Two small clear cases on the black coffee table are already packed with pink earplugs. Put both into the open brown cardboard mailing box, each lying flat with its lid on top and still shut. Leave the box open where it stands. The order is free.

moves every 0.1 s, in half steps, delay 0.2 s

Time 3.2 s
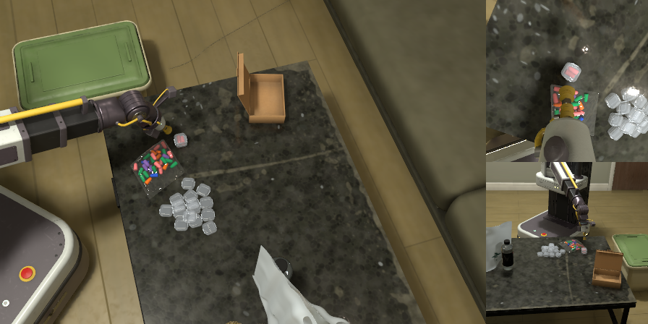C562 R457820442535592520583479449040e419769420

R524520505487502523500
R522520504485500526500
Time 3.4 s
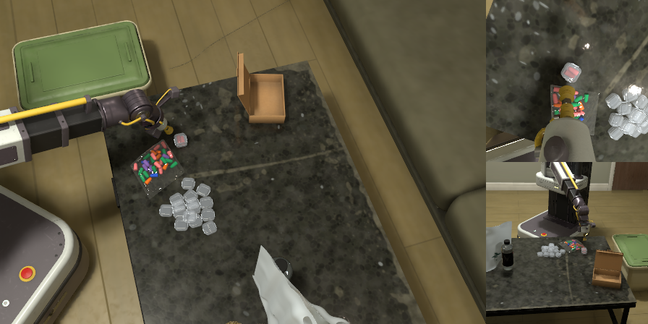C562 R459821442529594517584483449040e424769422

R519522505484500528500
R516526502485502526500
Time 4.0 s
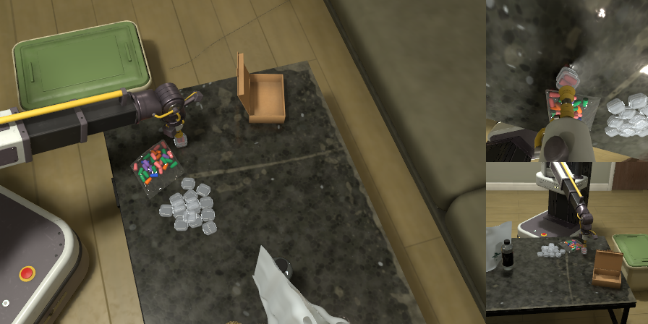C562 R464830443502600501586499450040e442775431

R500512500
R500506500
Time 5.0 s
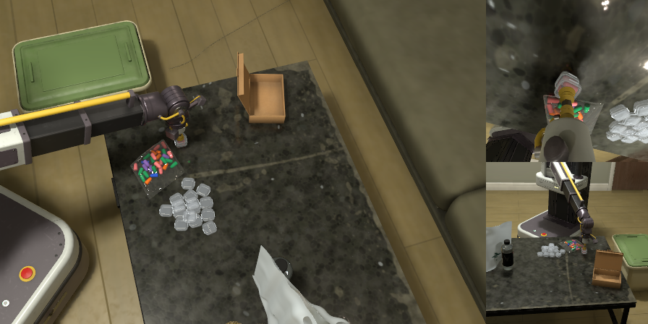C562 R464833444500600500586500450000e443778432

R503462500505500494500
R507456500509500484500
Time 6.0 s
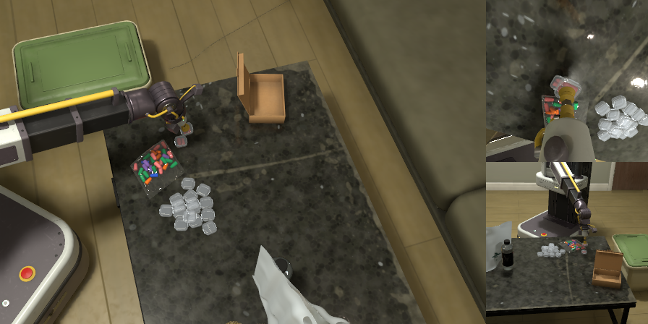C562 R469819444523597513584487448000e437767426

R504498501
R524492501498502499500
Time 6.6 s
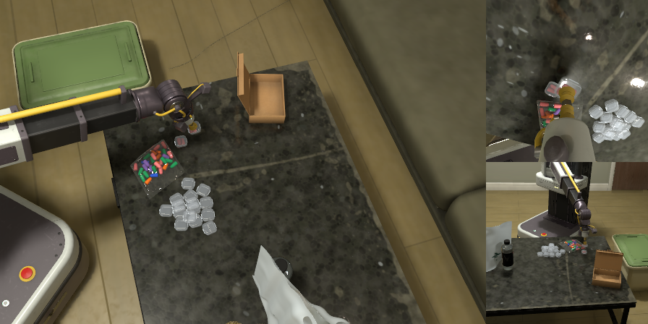C562 R480816444526596513583485446000e445765427

R604466512509504479500
R603466513507504485500
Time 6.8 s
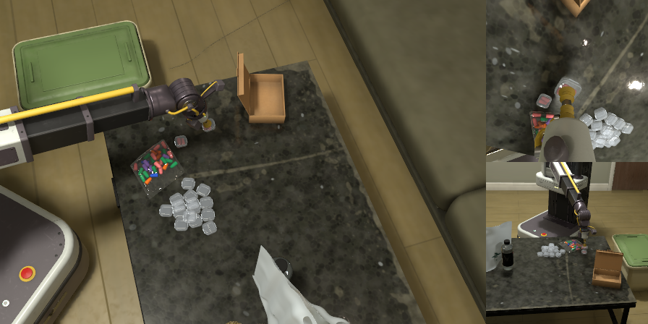C562 R491813445532594515580482443000e454763427

R603468516504504491500
R600476531502502494500
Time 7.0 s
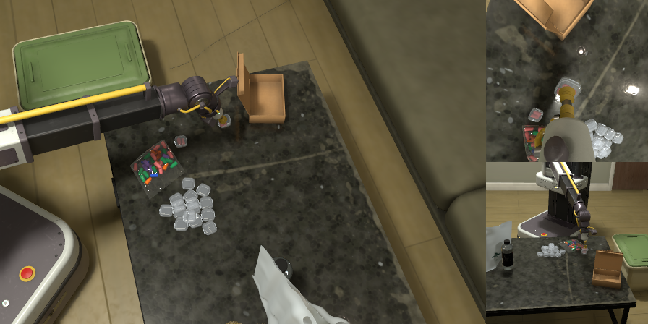C562 R499810446537591517579479442000e457762427

R592486548
R585498567500498497500
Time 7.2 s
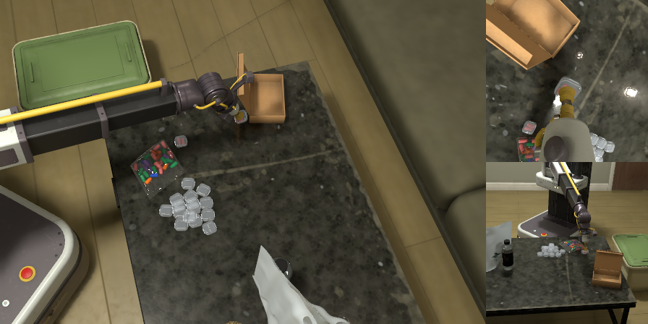C562 R513806450539590518577478441000e471759431

R569512581501494498500
R552522590500492500500
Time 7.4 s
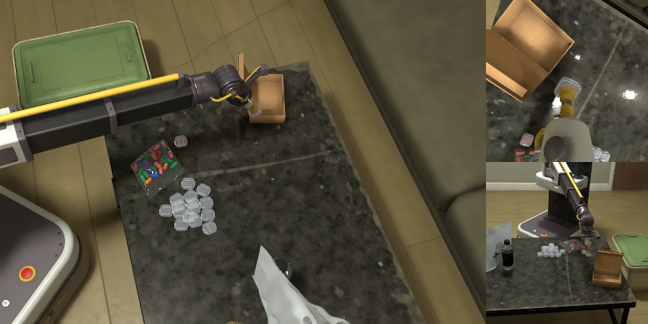C562 R523806457540590518578477441000e481759438

R541528594499492502500
R532534600498492506500
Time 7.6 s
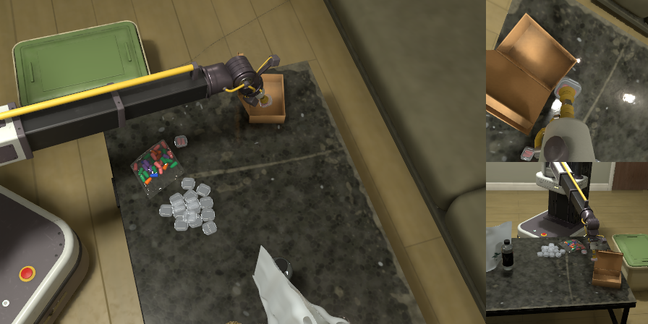C562 R529808466539590519579477444000e487761446

R524536597496492509500
R517532583496492509500
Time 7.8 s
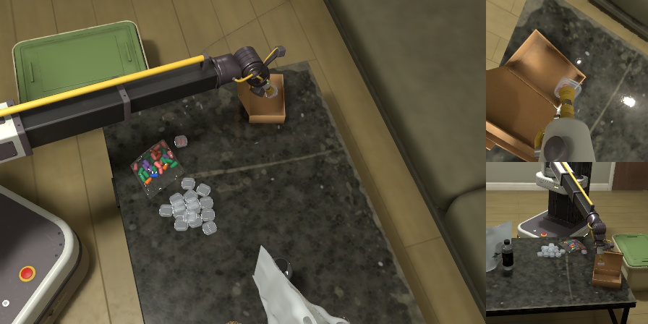C562 R532812477537591519581478446000e493764456

R511522559496494505500
R504512534
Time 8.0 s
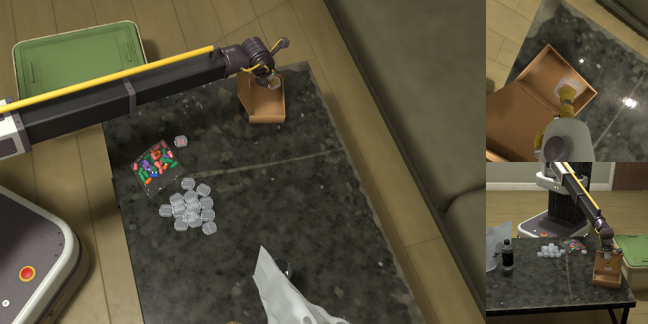C562 R534816487533592519584480449000e497767465

hold
R500500500502500501500
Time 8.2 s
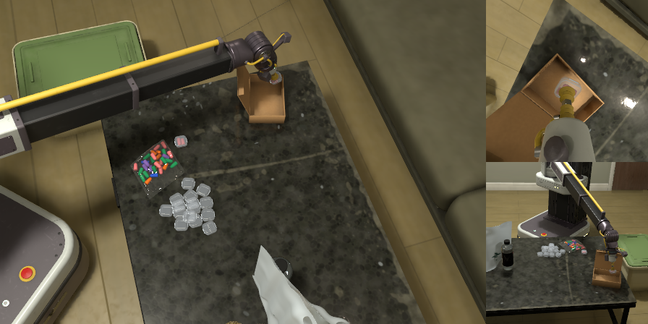C562 R535817491532593518585480450000e498768469

hold
hold
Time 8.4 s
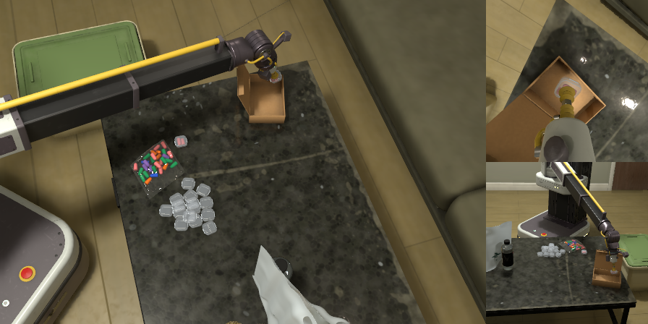C562 R535817491532593518585481450000e498768469

R492516497494500508500
R487532497491500516500
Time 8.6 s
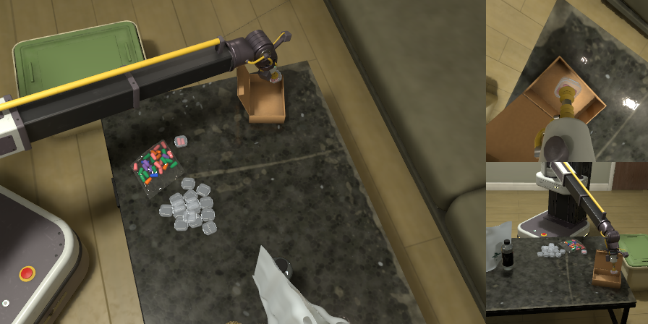C562 R535817491532593519585481450000e498768469

R487540497486500522500
R487538497485500526500
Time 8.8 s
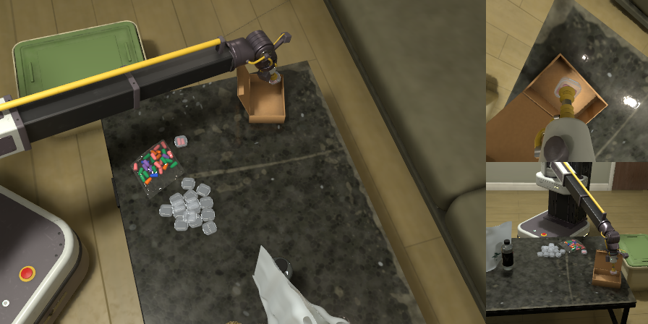C562 R533821491526595516586484451000e500771470

R491540498484500528500
R493542500485498526500
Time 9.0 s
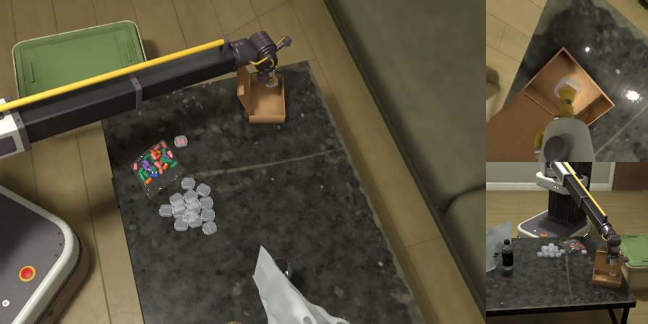C562 R532824490520597511587488452000e501772471

R496540499487498520500
R497536500492500514500
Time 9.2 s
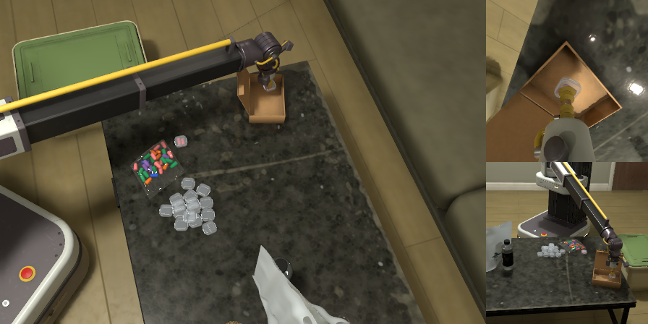C562 R531830490507600504588496453000e507777475

R498530499494500508500
R500522500498500503500
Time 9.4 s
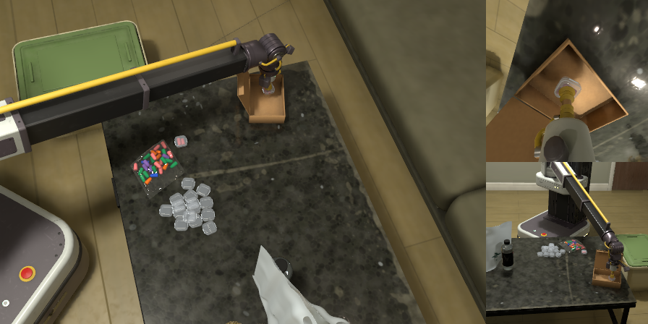C562 R531833490502600501588498453000e508779476

R500510500
hold
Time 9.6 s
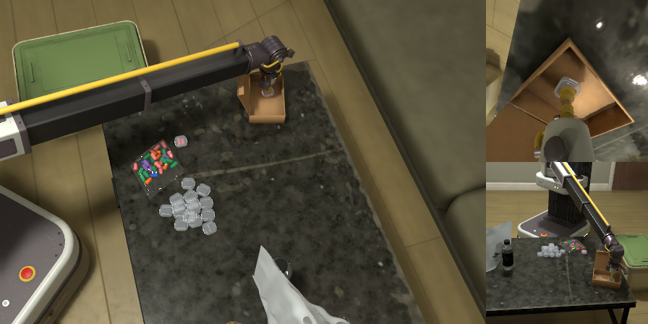C562 R531836490500600500588500453000e510783478

hold
R500502500500500500530
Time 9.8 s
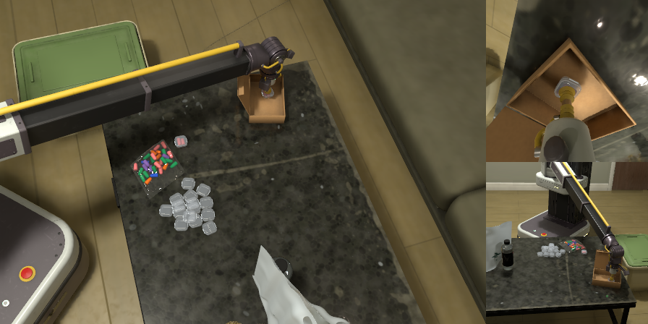C562 R531836490500600500588500453000e510783478

hold
hold
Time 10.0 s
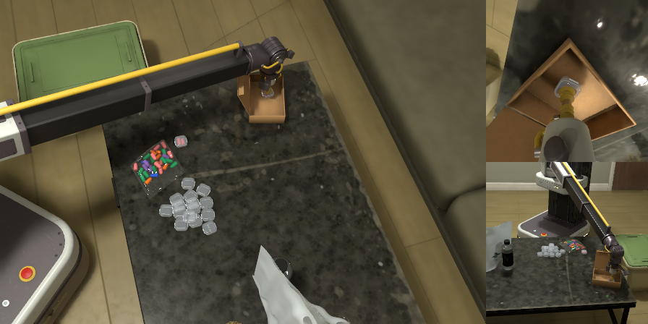C562 R531836490500600500588500453000e510783478

hold
R500496500
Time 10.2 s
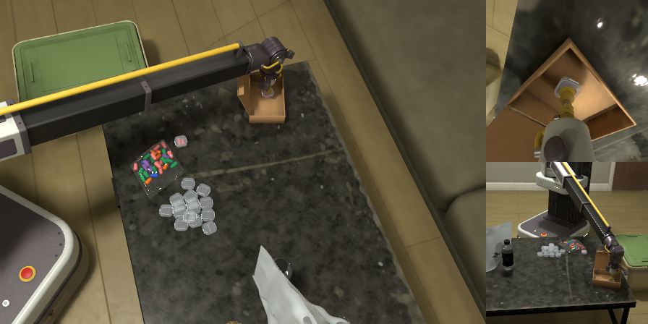C562 R531837490500600500588500453040e510783478

R500478500
R500456497
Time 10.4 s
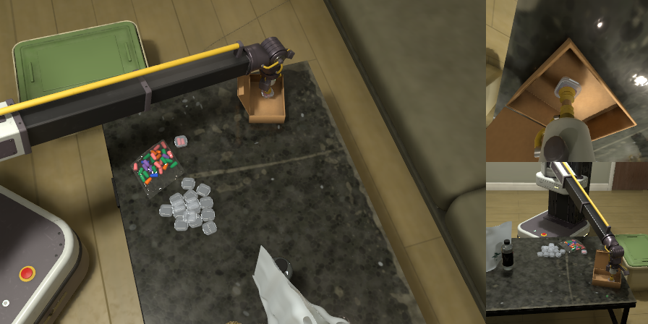C562 R531836490500600500588500453040e510783478

R498428486500502500500
R494414468500504500500
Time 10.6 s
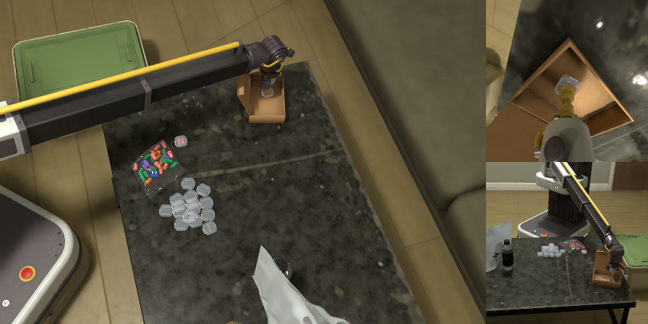C562 R531832490500600500588500453040e510779477

R489422439500506500500
R483444414501508498500
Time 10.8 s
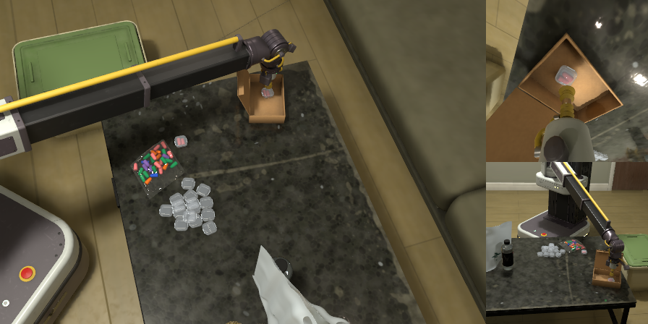C562 R530823487500600500588500452040e509770474

R479468403506508489500
R474482399510508480500
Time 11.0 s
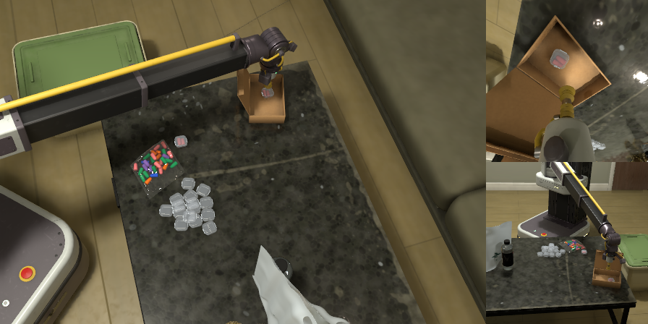C562 R529816478500600500586500449040e507765466

R468492407513508473500
R460498417516508467500
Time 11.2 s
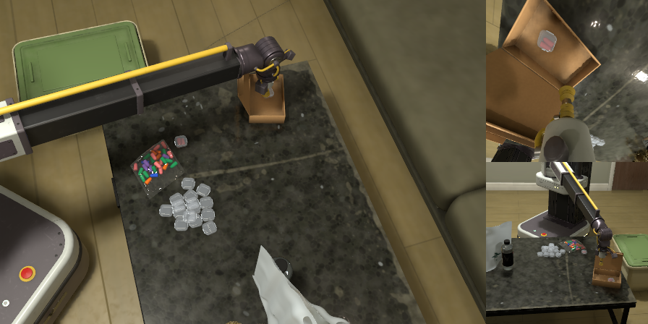C562 R526814467507600504584496447040e500763454

R445504430516506467500
R431510439514502468500
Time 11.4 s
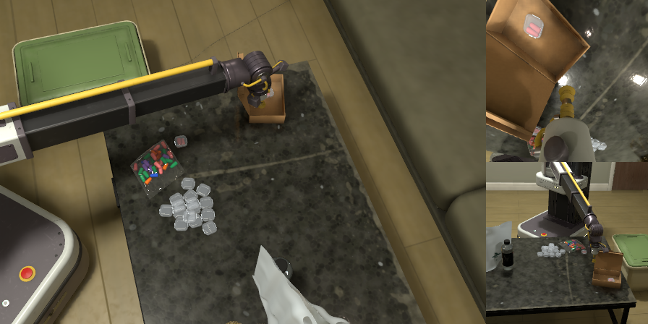C562 R522814458520598509582489444040e490763443

R414516454512500474500
R400520466508500483500
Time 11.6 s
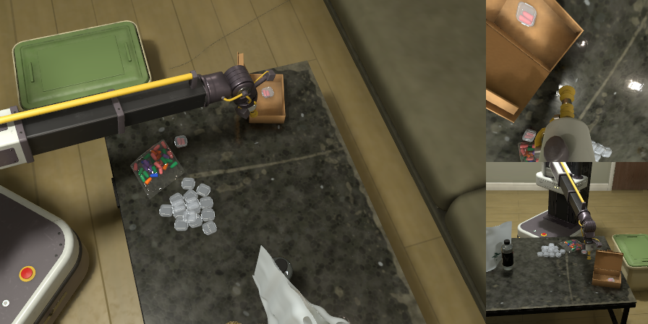C562 R514815451531594514579482442040e477765434

R394518477503498492500
R393520481500496497500
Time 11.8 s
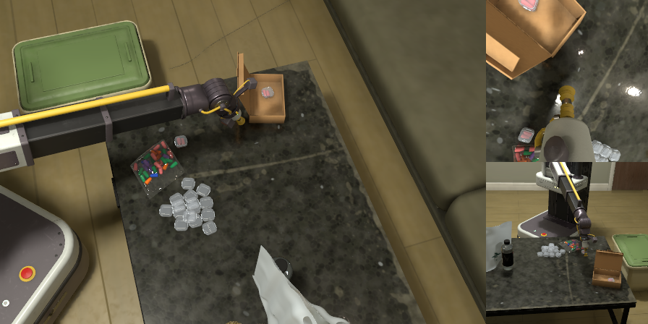C562 R504817447538591518578479441040e463768428

R394520484499494502500
R391520485
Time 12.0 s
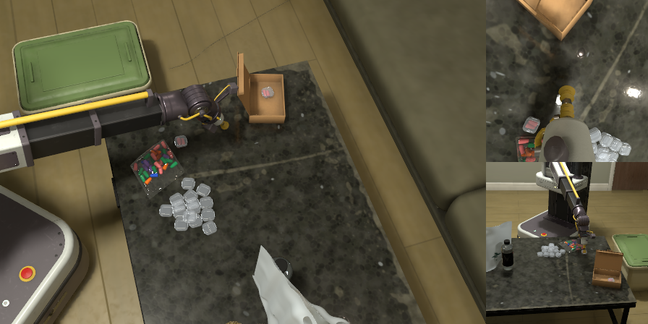C562 R495818445539590518578478442040e457769427

R390518489499494502500
R394518490499494502500
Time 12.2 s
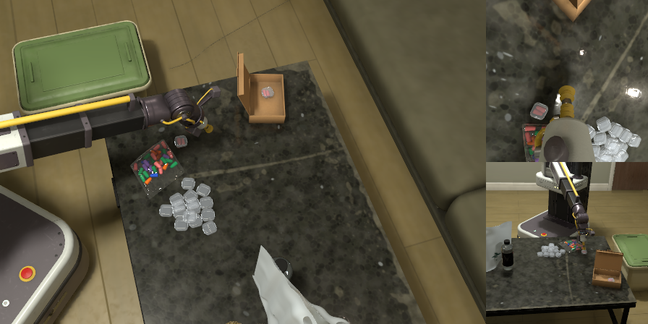C562 R480821443538591519580478444040e440771423

R413516492499494502500
R434512495
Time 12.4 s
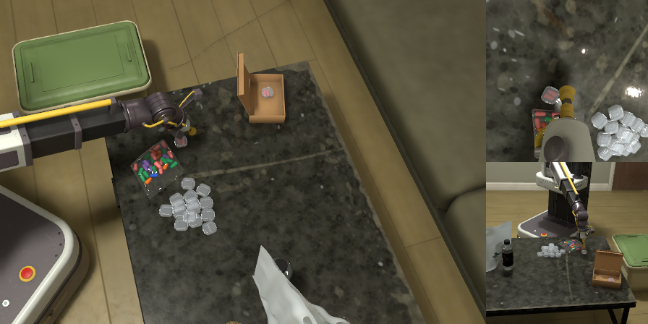C562 R468823442537591519581478446040e429773422

R465508496500498503500
R488502499
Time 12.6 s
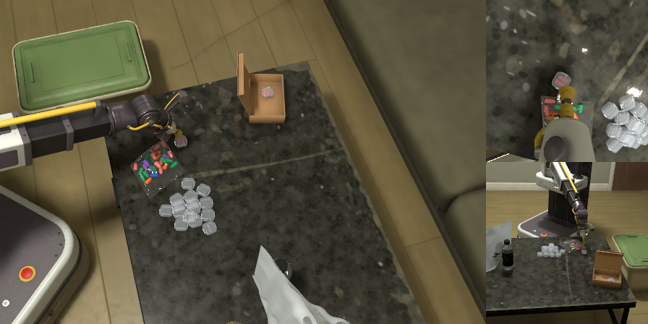C562 R461825441536591519582478447040e422773420

R500500500
hold
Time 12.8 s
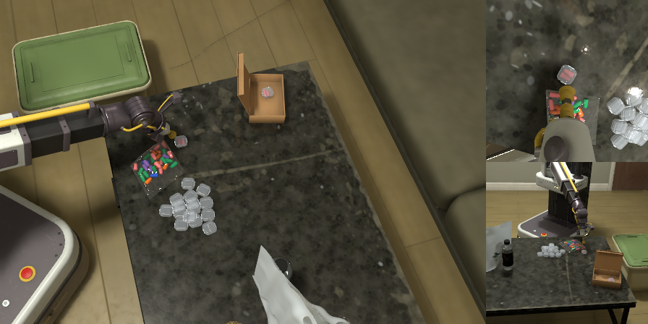C562 R459825441536591520583479448040e421774420

R503500500499500502500
R508508503494500508500
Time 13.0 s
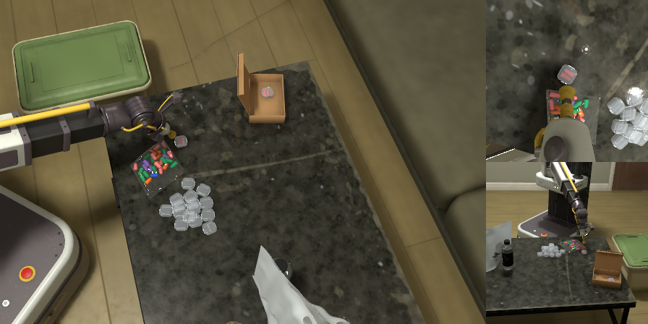C562 R459825441535591520583479448040e421773420

R514516508489500517500
R516520509487500523500
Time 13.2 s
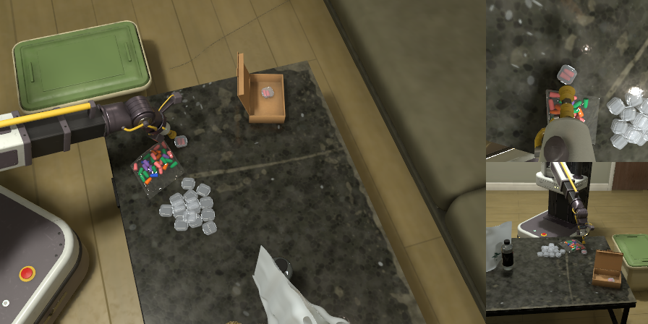C562 R460826441533593518583480448040e423774421

R514518508487500527500
R511520506487500527500
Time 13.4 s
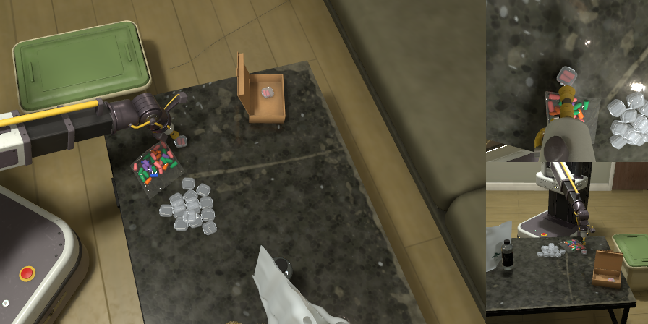C562 R462828443525596513585485449040e429774424

R511522506485500526500
R508526503486500525500
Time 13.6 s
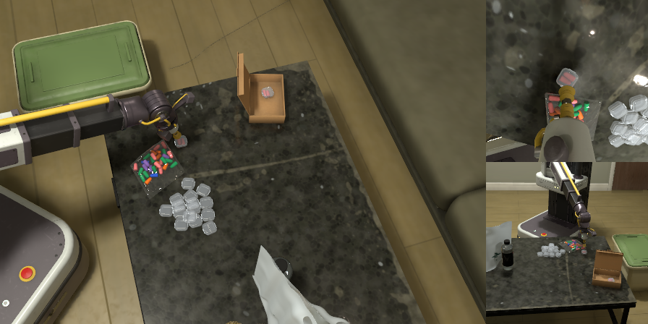C562 R463830443515598509586491449040e435775427

R506530502489500521500
R503528500493500512500
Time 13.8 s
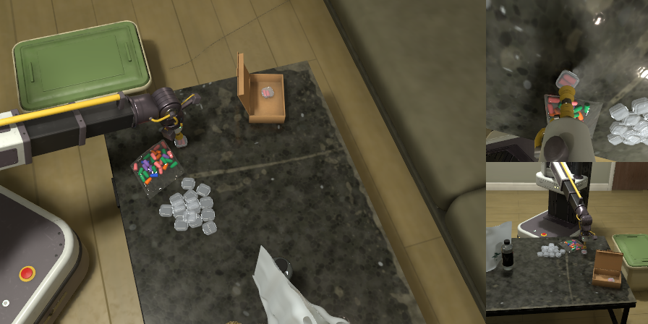C562 R464833444506600503586497450040e440777430

R502520501496500505460
R500512500
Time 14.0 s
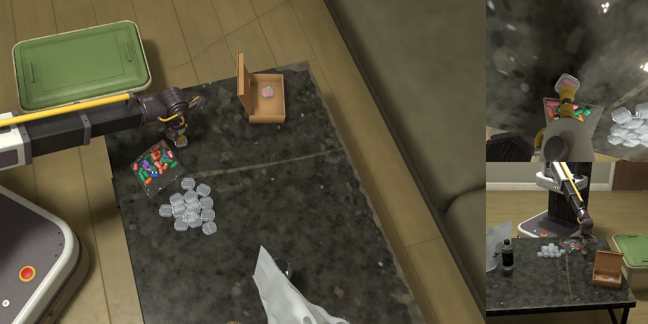C562 R464836444500600500586500450040e443780432

R500506500
hold
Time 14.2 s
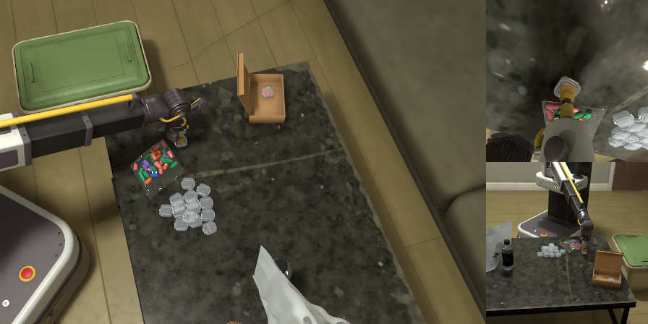C562 R464837444500600500586500450040e444782432

hold
hold
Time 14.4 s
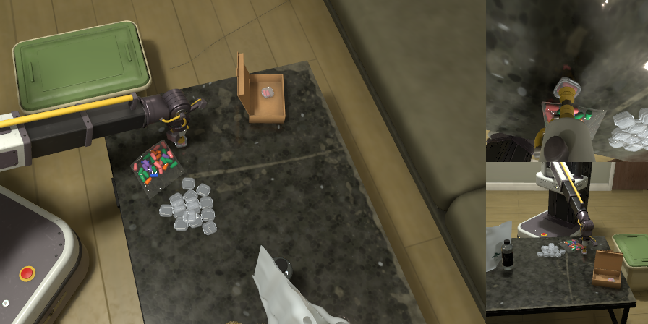C562 R464838444500600500586500450000e444782432

hold
R500490500
R500476500501500498500
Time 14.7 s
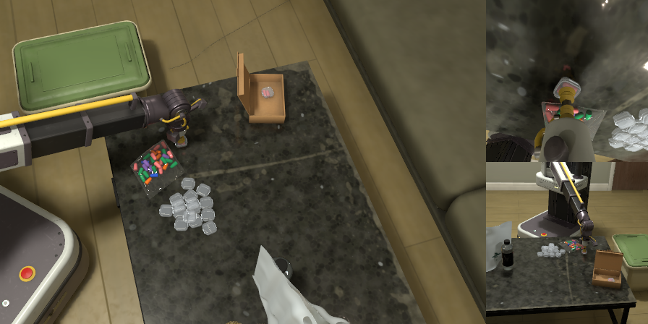C562 R464838444500600500586500450000e444782432

R503462500506500492500
R507456500509500484500
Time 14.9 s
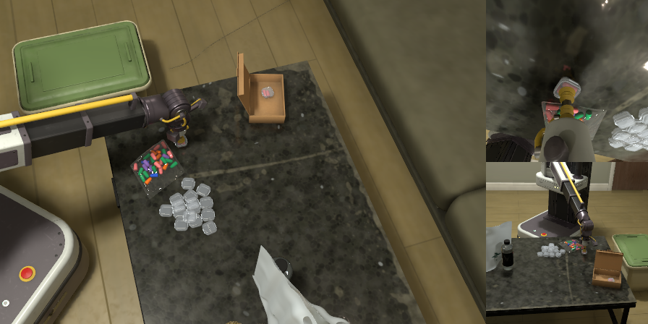C562 R464836444500600500586500450000e443780432

R510460500510500480500
R514468501513502477500
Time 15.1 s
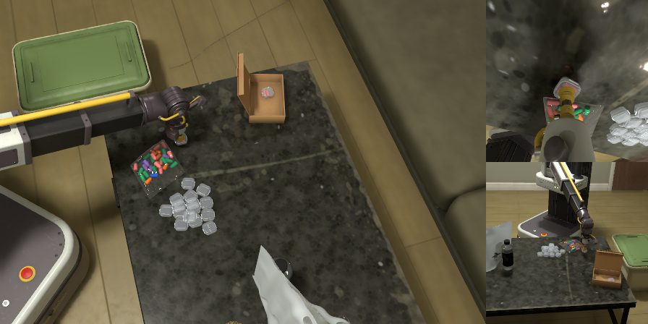C562 R465832444504600503586498450000e441776430

R520474500513502477500
R523480500509502482500
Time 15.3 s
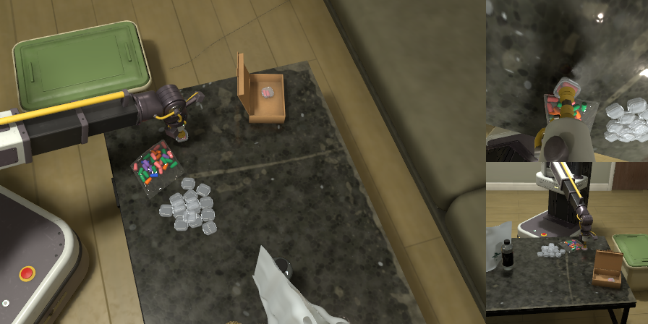C562 R466828444512599507586493449000e438773428

R514488501
R504496501501500496500
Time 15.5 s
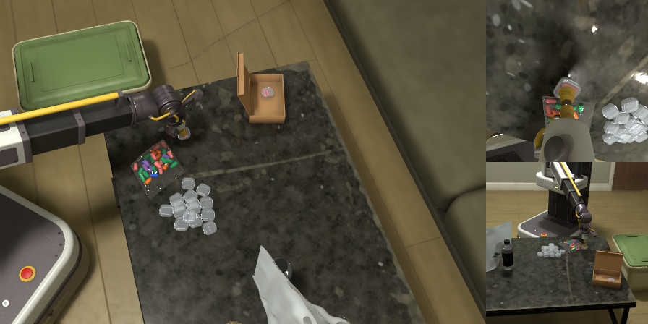C562 R468825444518598510585489448000e438772427

hold
R500500500500500500500
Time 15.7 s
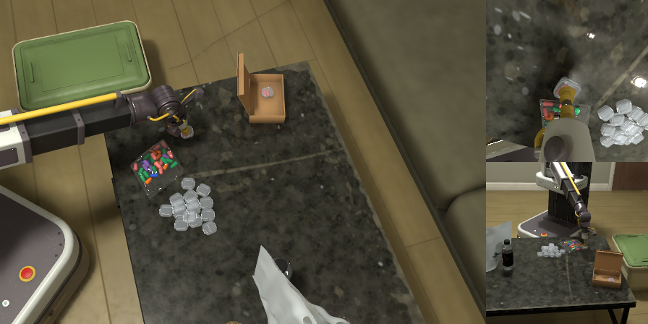C562 R470824444523597512584487448000e437771427

hold
R504500501
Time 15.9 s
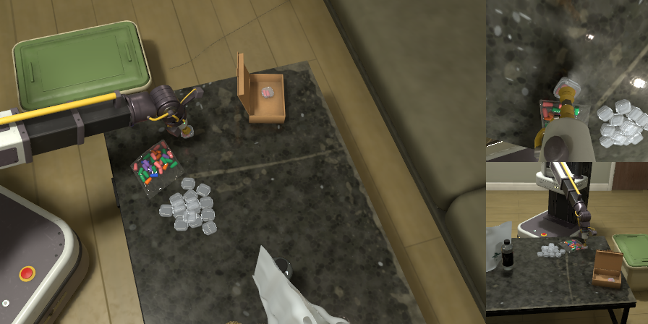C562 R470824444524596512584486448000e437771427

R522496501501502498500
R546490502503504492500
